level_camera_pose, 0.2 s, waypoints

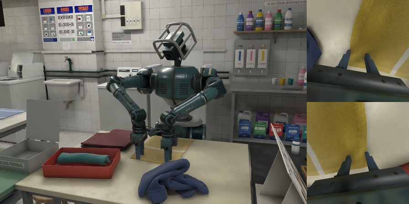R -78 559 1282, 0 100 1, -32 1 -95, 42. L 63 561 1224, 0 100 0, 30 0 95, 42. Base. Camera 1397, 0 22 98, 100 2 0
R481640571500600501468501405042 L516640556500600500530500595042 B500500500

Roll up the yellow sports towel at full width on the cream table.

R481641571500600501468501405042 L516641556501600500529499596042 B500501501
